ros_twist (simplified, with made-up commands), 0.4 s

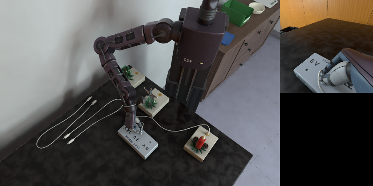R 412 -178 1080, 7 60 -79, 97 -22 -8, 0, tips 13 33 105, 13 47 106, 6 37 55, -8 33 50, -18 33 45. Base. Camera 856 -52 2071, -55 -16 -82, -28 96 0

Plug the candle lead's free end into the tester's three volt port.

twist: {linear: {x: -0.002, y: -0.001, z: -0.004}, angular: {x: 0.00, y: 0.00, z: 0.00}}
gripper: {position: 0.000}
thumb: {thumb_x: 0.002, thumb_y: 0.004, thumb_z: -0.003}
index: {index_x: 0.002, index_y: -0.005, index_z: -0.003}
middle: {middle_x: 0.000, middle_y: 0.003, middle_z: -0.002}
ring: {ring_x: 0.000, ring_y: 0.002, ring_z: -0.004}
little: {little_x: -0.001, little_y: 0.002, little_z: -0.002}
cmd_vel: {linear: {x: 0.000, y: 0.000}, angular: {z: 0.000}}
